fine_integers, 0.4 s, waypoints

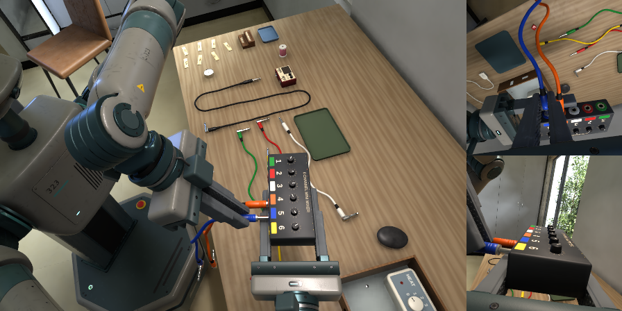R 697 37 1078, -34 94 1, 94 34 2, 70. L 634 -35 1107, 45 17 -88, -34 94 1, 11. Camera 777 -232 1601, -33 50 -80, 91 38 -14
69674,3716,107817,-9313,-13629,-9633,7000,63378,-3521,110666,-4567,26075,1289,1135

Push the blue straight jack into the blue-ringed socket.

69543,3694,107939,-9302,-13626,-9649,6000,65207,-2776,110681,-4673,25937,1276,48
